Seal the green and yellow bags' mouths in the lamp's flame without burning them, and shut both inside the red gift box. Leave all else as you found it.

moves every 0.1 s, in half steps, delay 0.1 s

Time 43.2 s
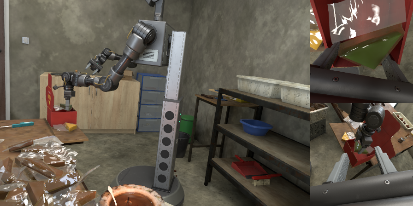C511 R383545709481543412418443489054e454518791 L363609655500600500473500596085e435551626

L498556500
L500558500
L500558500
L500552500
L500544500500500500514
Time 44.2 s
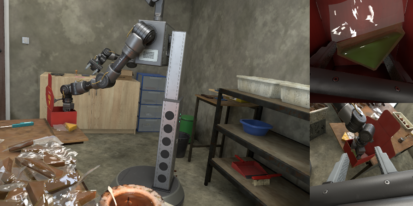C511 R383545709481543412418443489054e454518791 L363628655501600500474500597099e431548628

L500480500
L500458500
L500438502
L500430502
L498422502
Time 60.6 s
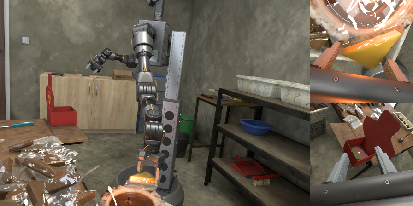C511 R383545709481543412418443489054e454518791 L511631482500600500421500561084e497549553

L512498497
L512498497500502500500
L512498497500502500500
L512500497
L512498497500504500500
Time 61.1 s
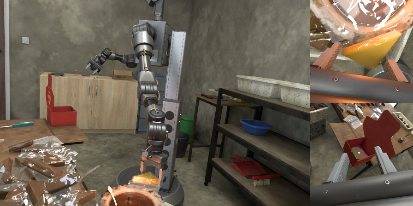C511 R383545709481543412418443489054e454518791 L514631481500600500422500562084e499547552

L514498495
L512498495500504500500
L512500495
L512500499500502500500
L512498503
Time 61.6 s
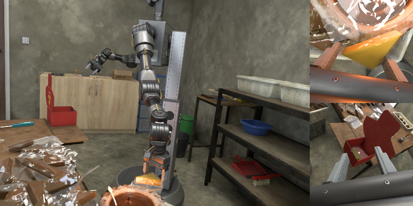C511 R383545709481543412418443489054e454518791 L517631480500600501423500564084e501545550

L513498507
L513498507
L511500507
L508500505
L504500504
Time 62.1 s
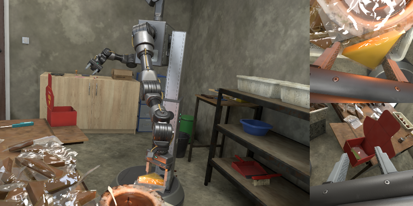C511 R383545709481543412418443489054e454518791 L520631481500600500424500565084e503546551

hold
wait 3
L500498498
hold
hold
L498498500
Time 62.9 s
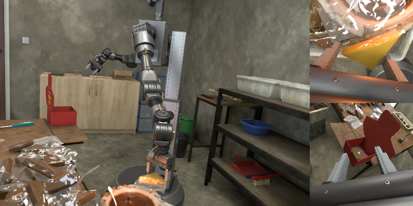C511 R383545709481543412418443489054e454518791 L520631481500600500424500565084e503546551

hold
hold
L485496515500502500500
L464494530500504500500
L437492554500506500500
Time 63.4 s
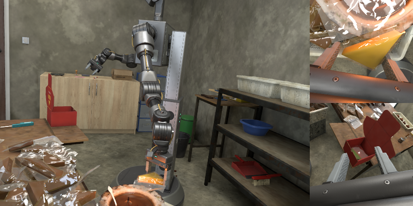C511 R383544709481543412419443489054e454518791 L518630483500600500424500565084e502547552

L420488567500508500500
L409488578500510502500
L407488576500510502500
L405488579500510502500
L407488578500510500500
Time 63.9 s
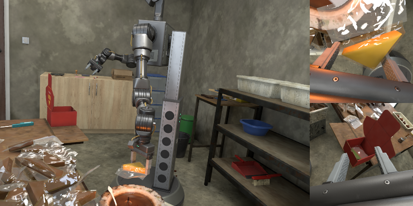C511 R383545709481543412418443489054e454518791 L498628500500600500429500571084e491560573

L407488580500510500500
L405488581500510502500
L407488578500510502500
L407488578500510502500
L405488579500510500500
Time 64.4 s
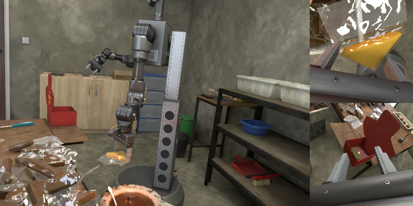C511 R383545709481543412418443489054e454518791 L473624521500600499436501577084e482566598

L405488579500510502500
L405488579500510502500
L407488580500510502500
L407486582500510502500
L411484582500510502500
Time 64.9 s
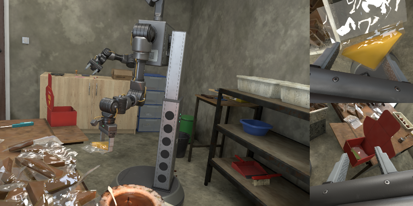C511 R383545709481543412418443489054e454518791 L453622538500600499442501581084e482566609

L411482584500510504500
L413482584500510504500
L416480590502510506500
L418478590500512506500
L420476592501512508500
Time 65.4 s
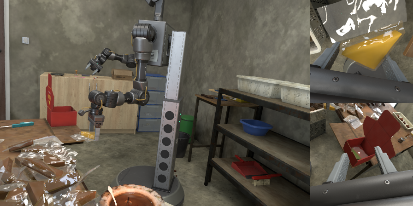C511 R383545709481543412418443489054e454518791 L432617559497600499449499586084e486566616

L422476593501512508500
L426474595503510510500e495498516
L428472597501510510500e493498513
L430470597501510512500e492498507
L430468599501512512500
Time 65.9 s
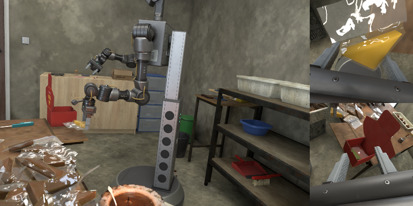C511 R383545709481543412418443489054e454518791 L413611583490599499457496590084e487566618

L432468599501512512500
L432468599501512510500
L430472599501510508500
L428476599502510506500
L430484599502508502500
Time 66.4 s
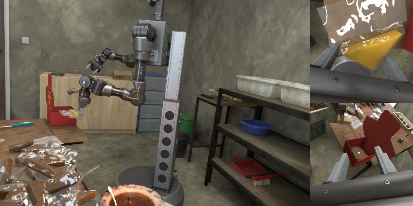C511 R383545709481543412418443489054e454518791 L395603610482598501467493594084e480566613

L429488601502506498500
L430494599499506492500
L428496599499504490500
L428498599499504488500
L430500599501504488500
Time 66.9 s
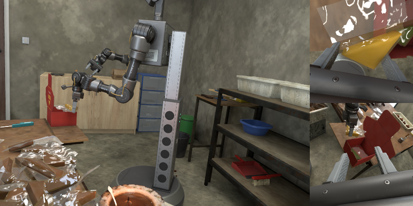C511 R383545709481543412418443489054e454518791 L378602634487599501470495595084e458562615

L432500597501504486500
L438498588501504488500
L449496572499502492500
L465498550500502494500
L482498525
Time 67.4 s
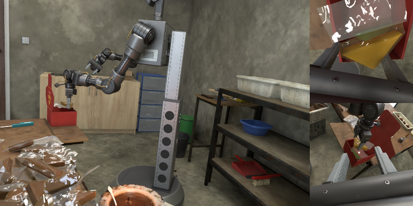C511 R383545709481543412418443489054e454518791 L365602652496600501472498596084e440554623

hold
L500498500
hold
hold
hold
L498518500500500498500
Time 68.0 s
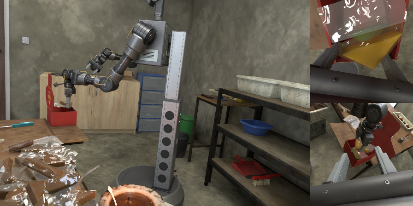C511 R383545709481543412418443489054e454518791 L364602655497600501473498596084e437552625

L496536500
L496550500500500496500
L496554500498500496500
L498556500
L498556500
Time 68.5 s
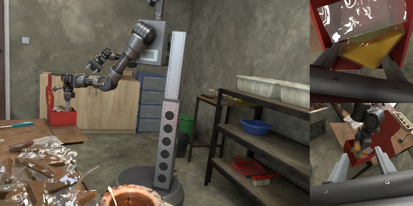C511 R383545709481543412418443489054e454518791 L363610655500600500473500596084e435551625

L500550500
L500542500502500500515
L500526498
hold
L500500500
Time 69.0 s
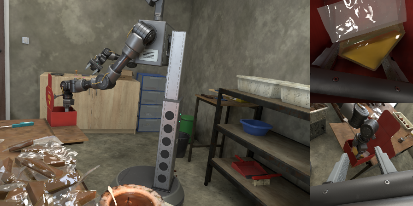C511 R383545709481543412418443489054e454518791 L363622655501600500473500596092e432549625

hold
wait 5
L502500502
hold
hold
hold
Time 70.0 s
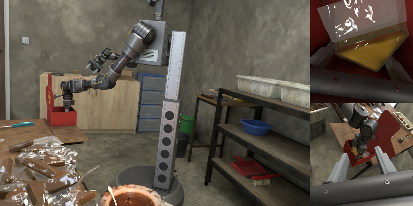C511 R383545709481543412418443489054e454518791 L363622655501600501473500596099e432549625

L500478500
L498456500
L498434502
L500428502498502500500
L502424500498506506500
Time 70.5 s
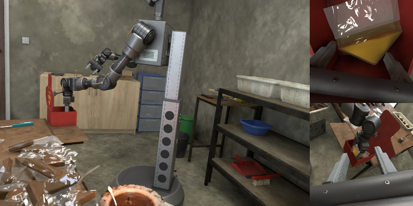C511 R383545709481543412418443489054e454518791 L363615655500600501473500596099e433550625

L504426496499510512500
L506446494501516522500
L507468491500520528500
L509484491500524532500
L507486489500524532500
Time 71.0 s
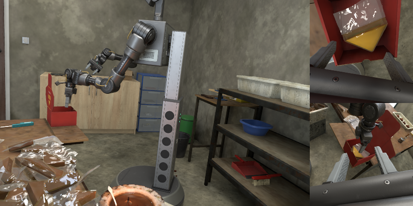C511 R383545709481543412418443489054e454518791 L364600654487599501483497598099e441555622

L507484491500524532500
L507484491500524532500
L508484493500524534500
L508482493500524534500
L508482493500524532500e512500405
